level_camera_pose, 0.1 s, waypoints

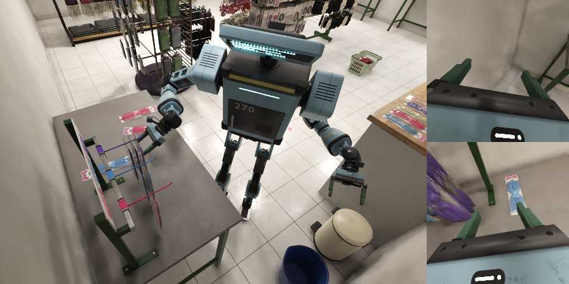R -313 857 728, -74 50 -46, -54 -1 84, 79. L 619 854 477, -36 28 -89, -89 19 41, 110. Base. Camera 996, 4 74 67, 100 -5 0
R422714432426550454446499584079 L655714369464528411411519541110 B500500500

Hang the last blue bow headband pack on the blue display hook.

R404720431438569463449500586079 L654713369464528411411519542110
